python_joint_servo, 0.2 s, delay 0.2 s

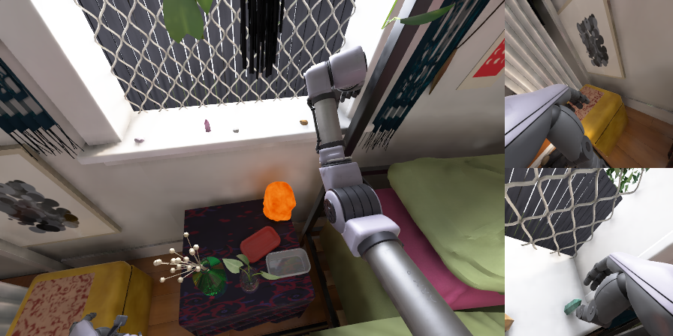R joints 68 14 58 -26 -87 29, 690 -511 1073, 9 -21 -97, 64 -74 22, 37, tips 15 21 125, 23 73 126, 5 73 125, -11 40 66, -27 37 60. L joints -10 -3 123 -27 -81 50, 401 326 736, 16 -8 -98, -62 -79 -3, 96, tips 15 16 121, 26 -109 123, 5 -110 124, -16 -109 120, -41 -106 100. Torso joints 324. Base. Head -21 49. Camera 233 -28 1435, 61 -24 -75, -36 -93 0
right.servo_j([1.194, 0.247, 1.017, -0.448, -1.519, 0.502])
right.gripper.move(0.037)
right.move_thumb(0.015, 0.021, 0.125)
right.move_index(0.023, 0.073, 0.126)
right.move_middle(0.005, 0.073, 0.125)
right.move_ring(-0.011, 0.040, 0.066)
right.move_little(-0.027, 0.037, 0.060)
left.servo_j([-0.169, -0.058, 2.155, -0.470, -1.411, 0.869])
left.gripper.move(0.096)
left.move_thumb(0.015, 0.016, 0.121)
left.move_index(0.026, -0.109, 0.123)
left.move_middle(0.005, -0.110, 0.124)
left.move_ring(-0.016, -0.109, 0.120)
left.move_little(-0.041, -0.106, 0.100)
torso.move(0.324)
base.move(0.000, 0.000, 0.000)
head.move(-0.371, 0.854)

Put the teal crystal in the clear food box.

right.servo_j([1.165, 0.249, 1.022, -0.443, -1.498, 0.517])
right.gripper.move(0.040)
right.move_thumb(0.015, 0.020, 0.125)
right.move_index(0.023, 0.074, 0.126)
right.move_middle(0.005, 0.074, 0.125)
left.gripper.move(0.095)
left.move_thumb(0.015, 0.016, 0.120)
left.move_ring(-0.016, -0.110, 0.120)
